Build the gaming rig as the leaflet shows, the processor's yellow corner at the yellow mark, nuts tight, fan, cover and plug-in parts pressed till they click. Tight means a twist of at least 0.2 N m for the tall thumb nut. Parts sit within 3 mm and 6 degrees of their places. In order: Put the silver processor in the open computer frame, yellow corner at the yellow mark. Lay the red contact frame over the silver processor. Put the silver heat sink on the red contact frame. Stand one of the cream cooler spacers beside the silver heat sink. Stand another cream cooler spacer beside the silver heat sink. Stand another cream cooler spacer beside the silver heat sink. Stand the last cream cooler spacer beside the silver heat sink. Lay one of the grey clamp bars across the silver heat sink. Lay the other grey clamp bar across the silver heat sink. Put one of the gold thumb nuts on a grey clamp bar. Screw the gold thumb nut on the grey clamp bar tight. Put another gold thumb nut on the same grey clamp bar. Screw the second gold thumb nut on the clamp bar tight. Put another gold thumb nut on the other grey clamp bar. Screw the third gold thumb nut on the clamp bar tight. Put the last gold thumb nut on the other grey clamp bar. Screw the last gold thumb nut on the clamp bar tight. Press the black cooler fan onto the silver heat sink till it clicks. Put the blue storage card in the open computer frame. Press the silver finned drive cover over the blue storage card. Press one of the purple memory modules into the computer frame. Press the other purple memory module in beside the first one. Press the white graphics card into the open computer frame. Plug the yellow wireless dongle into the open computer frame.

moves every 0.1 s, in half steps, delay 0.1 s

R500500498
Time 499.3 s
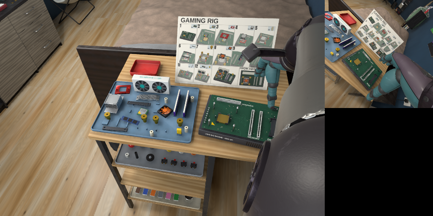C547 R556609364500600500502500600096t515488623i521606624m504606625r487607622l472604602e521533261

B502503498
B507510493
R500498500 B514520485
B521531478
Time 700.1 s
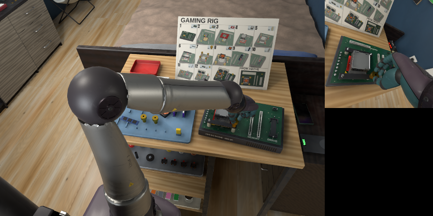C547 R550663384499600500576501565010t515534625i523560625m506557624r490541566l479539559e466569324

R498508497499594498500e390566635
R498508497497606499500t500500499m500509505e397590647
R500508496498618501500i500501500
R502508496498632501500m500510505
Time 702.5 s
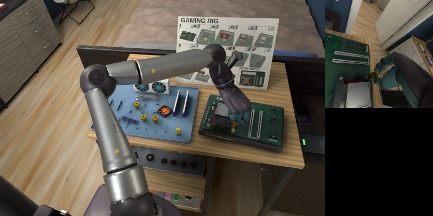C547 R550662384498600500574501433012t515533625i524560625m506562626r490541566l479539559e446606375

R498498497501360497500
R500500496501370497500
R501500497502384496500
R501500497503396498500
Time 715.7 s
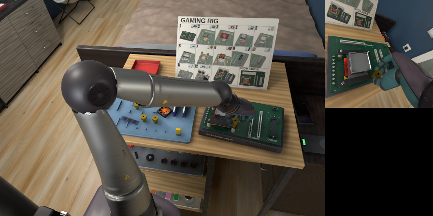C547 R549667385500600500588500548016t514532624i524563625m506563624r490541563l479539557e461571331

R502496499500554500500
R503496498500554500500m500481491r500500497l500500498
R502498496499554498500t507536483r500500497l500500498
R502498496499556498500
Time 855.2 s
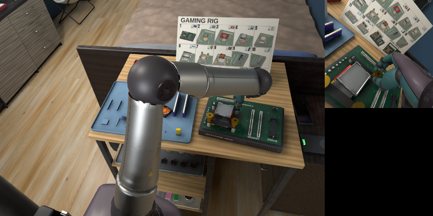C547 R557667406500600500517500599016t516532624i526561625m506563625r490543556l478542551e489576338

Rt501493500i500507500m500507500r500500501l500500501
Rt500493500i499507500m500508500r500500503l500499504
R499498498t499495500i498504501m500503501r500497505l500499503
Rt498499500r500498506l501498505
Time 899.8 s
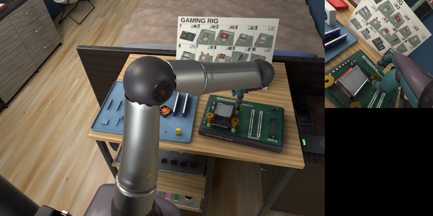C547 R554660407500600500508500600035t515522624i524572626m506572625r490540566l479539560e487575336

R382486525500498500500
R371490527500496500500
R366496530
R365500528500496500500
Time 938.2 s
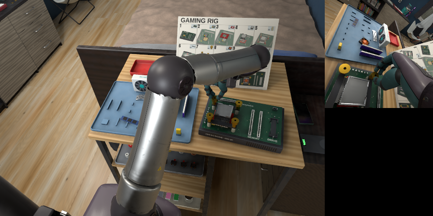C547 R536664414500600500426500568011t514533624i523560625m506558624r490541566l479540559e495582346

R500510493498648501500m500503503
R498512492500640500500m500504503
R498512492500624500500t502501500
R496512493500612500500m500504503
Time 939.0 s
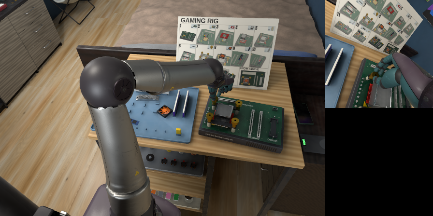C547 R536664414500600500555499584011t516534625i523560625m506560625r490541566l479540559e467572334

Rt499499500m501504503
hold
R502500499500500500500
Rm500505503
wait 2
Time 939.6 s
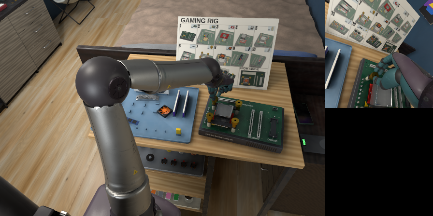C547 R536663414501600500557499582011t515534624i523560625m506559626r490541566l479540559e466572334

hold
R500506496499510503500
R499510494499516503500
R499512494499516503500m500505502
Rm500505502
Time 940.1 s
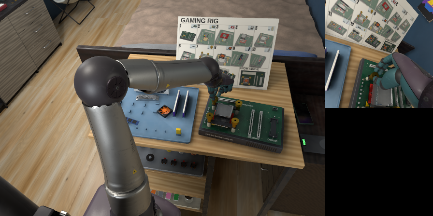C547 R536663414500600501561499579011t515534624i523560625m506560626r490541566l479540559e465572335

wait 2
Rm500499499
R501504497500502500500m500496498
Ri501500501m500496498
Rm500496498
Rt500500501
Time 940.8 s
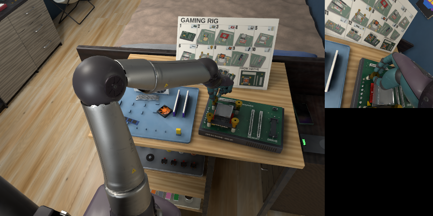C547 R536664414500600500564500577013t515533624i524560626m506562626r490541566l479540559e464573336

R501502497t500490501i501510500m500507499
R500494496t500488501i500511500m500509499
R500494496498488501500t500488500i499510499
R501494497500466500500t500496499i499502499m500503500
R501498497500458500500t500501500m500500501
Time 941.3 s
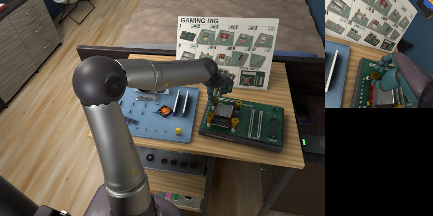C547 R536664413500600500563500578032t515523625i524570626m506569625r490541566l479540559e464573336

R502502499t500503500
R499506498i500499500
R497512499
R499514498
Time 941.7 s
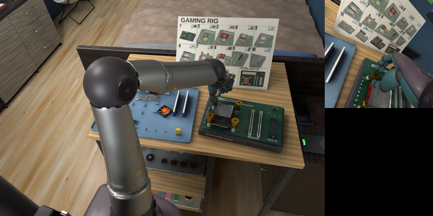C547 R536664413500600500548500588030t515524625i524570625m506569626r490541566l479540559e470572333

R499514498
R501510497
R501506497500498500500
R501502497
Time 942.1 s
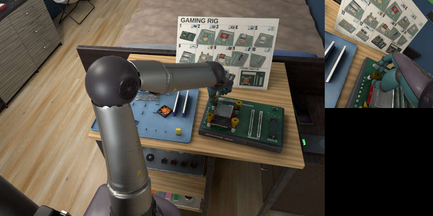C547 R536667414500600500547500588030t515524625i524569625m506569626r490541566l479540559e470572334

hold
hold
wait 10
Rt500507500i500495501m500493500
R499498498t500512500i500489501m500488500
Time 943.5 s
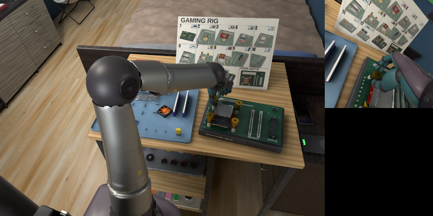C547 R536667413500600500547500588030t515525625i524569625m506569626r490541566l479540559e471572334

Ri500488500
R499498498502504499500t501510497i499496498m500495497
R499500498500518500500t502524490i498493496m499489493r500500497l500500498
R499500498500534500500t503528487i498491495m499487492
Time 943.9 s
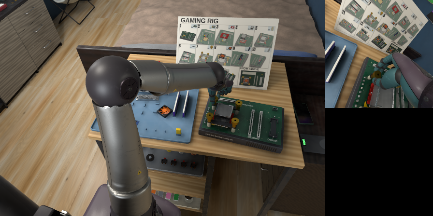C547 R536667414500600500548500588017t515531625i524562626m507563626r490541566l479540559e471572334

R499498498500548500500t503524490i499492496m499488494r500500497l501500497
R500498500500552500500t503524490i498491496m499487494r500500497
R500498500500554500500t503528488i498489496m499485493l501501498e422528550
R500498500500554500500t504531486i498487496m499482492r500500497l500501498
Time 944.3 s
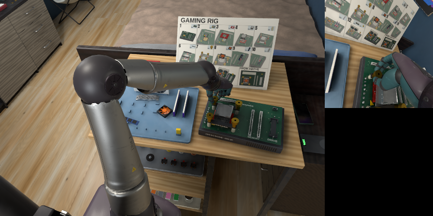C547 R536667413499600500569501573015t515533624i523562624m506564625r490541561l479540556e463573338

R502496499500554500500t504530487m499483492l500500498
R502496499500554500500t505531486r500501497l500500498
R502496499500554500500t506534483i497486495m500481491l500501498
R502496499502552499500i497486494r500501498l500501498
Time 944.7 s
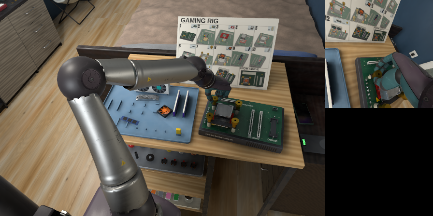C547 R536667414499600500588501548014t513533624i524561625m505563625r490541558l479540553e450580347

R502496499502538499500r499501498l500501498
Rt508534483
R502496499
Rt511534483m498480490r500501499
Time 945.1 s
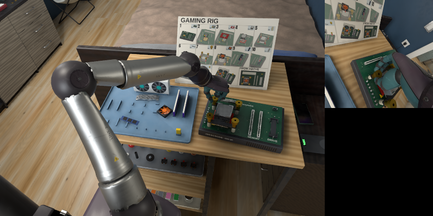C547 R536667414500600501595500530014t511533623i525560624m507564625r490542556l478542551e441587354

hold
hold
hold
hold
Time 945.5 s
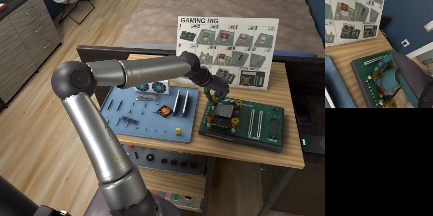C547 R536667414500600501596500530014t512533623i525561624m507564625r490543556l478542551e441587355

hold
Rt512534483
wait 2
R502496499500500500500
hold
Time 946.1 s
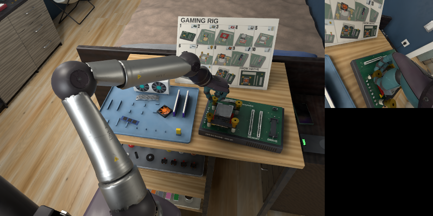C547 R536667414500600500596500530014t513533624i525561624m507564625r490543556l478542551e441587355

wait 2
Rt506519494i498493498m499490496
Rt499500500i500499500m500499500
Rt500498500i500502500m500502500
Rt501497500i500504500m501504500
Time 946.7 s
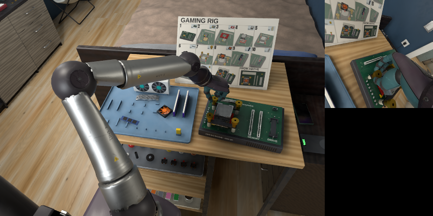C547 R536667414500600500596500530016t513532624i525561625m506564625r490543556l478542551e441587355

Rt502494500i500507500m500506500r500499502l500499501
Rt502494500i499507501m500506500r500497503l501497503
R501500497i499503501m499501500r500498506l501498505
Rt501499500r500499504
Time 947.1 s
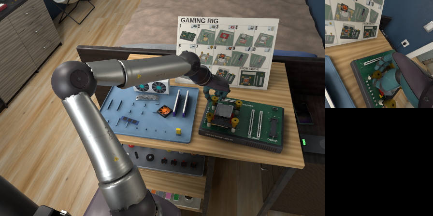C547 R536667414500600500596500530028t514526624i525568625m507570625r490541557l478540552e441587355

R501500497500484500500l500500502
R501500497498458501500r500501504l500500502
R502500496500432500500
R502500496501416502500
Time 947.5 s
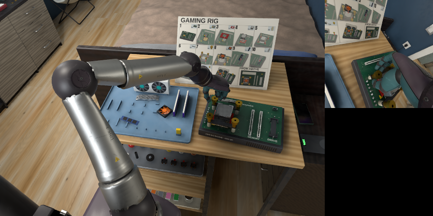C547 R536667414500600500593500537029t515525624i524569626m506569625r490541562l478539556e444585352

R501498495503412501500r500500502l500500502e627436409
R501494497502412499500r500499501
R501494497502426499500
R499494498502452499500
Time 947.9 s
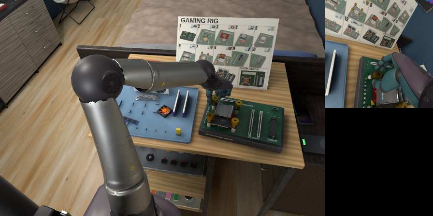C547 R536668413499600499565501576029t515525624i524568626m506569625r490541566l478539559e464574338

R499496498
hold
hold
hold
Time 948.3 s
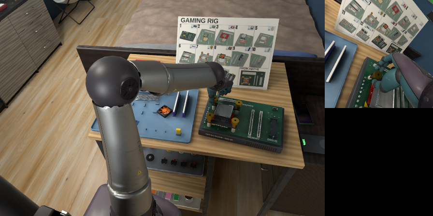C547 R536667414500600500547500588029t515525624i524568626m506569625r490540566l478539559e471572334

hold
R501498497
hold
R502498496
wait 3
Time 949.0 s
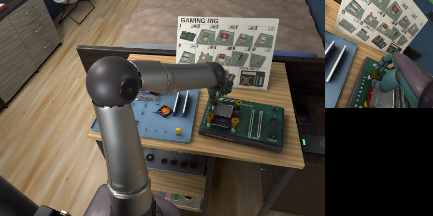C547 R536667413500600500547500588029t515525624i524568626m506569625r490540566l478539559e471572334

Rt500504500i500494500m500496500
R500498500502498499500t500511500i500488500m500488500
Rt500511500i500494500
R499498498502502499500t500504500i500499499m500498500
R500500496500518500500t501513496i498492497m500495497r500500499
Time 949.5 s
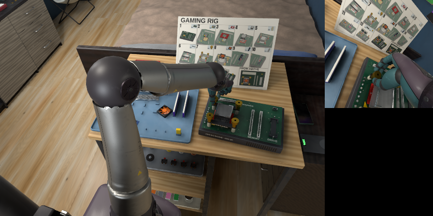C547 R536667414500600500547500588018t515530625i524562626m506562627r490540566l478539559e471572334

R499500498500534500500t502524490i497486495m499489493r500500497l501500497
R500500500500548500500t503526489i497484495m499486493
R502500499500552500500t504527489i497484494m499485493r500500497
R502498499500554500500t507530487i497483494m500484493r500500497l501501498
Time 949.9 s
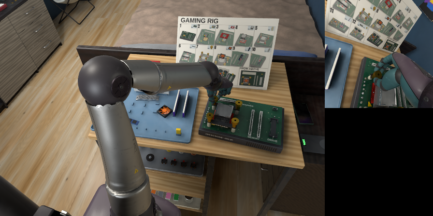C547 R536667414500600500563500578015t512531624i524560625m505562625r490540563l479539556e467573336

R502498499500554500500t508534485i497482493m500483492l501501498
R502498499500556500500t509537482i496480492m500481491r500500497l500501498
R502498499500556500500i495481492l500500498
R501498497500554500500t511537482r500501497l500500498
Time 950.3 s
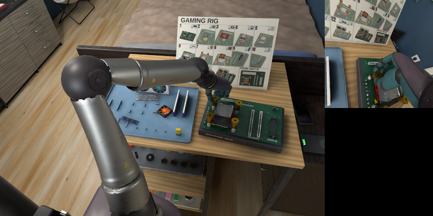C547 R536667414500600500584500555013t511532624i525558625m506562625r490540560l479540554e454577344

R501498497500552500500l500501498
R502498496500538500500t512536483r500501498
hold
Rt513535484i497482493m499481491r499501499l500501499
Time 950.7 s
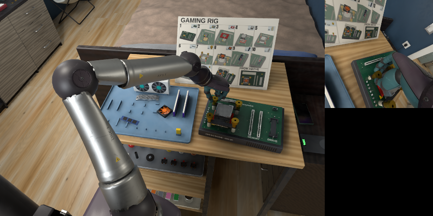C547 R536667414500600501595500531014t510532624i524559625m507562625r490541557l479541552e443585353

hold
Rt514534484m498482491
Rt514533485i496483493r500501499
Rt514531486m498483492
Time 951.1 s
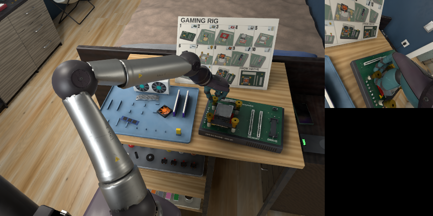C547 R536667414500600501595500530014t511532624i525559626m507562625r490542557l478542551e442586354

Ri495484493r500501499
hold
hold
hold
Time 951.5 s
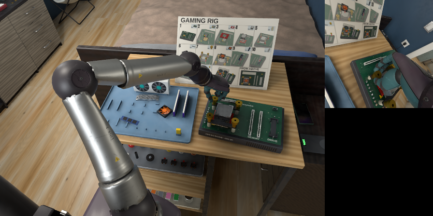C547 R536667414500600501595500530015t512531624i524560626m507562625r490543556l478542551e442586354

Rt514532485
hold
Rt514533485i496481493
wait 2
Rt507518494i499489496m499491496
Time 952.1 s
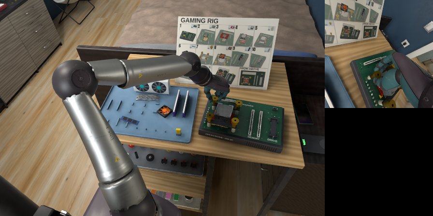C547 R536667414500600500595500530015t514531624i523561626m507562625r490543556l478542551e442586354

Rt499500500i501499500m500501500
Rt499498500i501502500m500502500
Rt500496500i500504500m500504500
Rt502494500i500509499m500508500r500499502l500499501
Rt503494500i499507499m500508500r500497503l500500503
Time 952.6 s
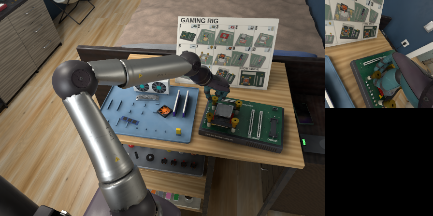C547 R536667414500600501596500530021t512528624i524563626m507564625r490543556l478542551e442586354

Rt502498500i500504499m500503500r500498506l500499504
Rr500499504l501497504
R501500497500484500500i500499500l501498505
R501500497500456500500r500500502
